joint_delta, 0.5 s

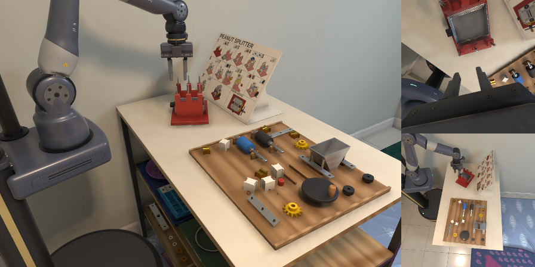R joints 3 29 87 -6 69 -53, 480 -44 1044, -9 -9 -99, 79 -62 -2, 38. Torso joints 550. Base. Camera -128 -908 1423, 54 67 -51, 76 -65 -3

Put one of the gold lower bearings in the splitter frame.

R605474523519484372500 B500500500
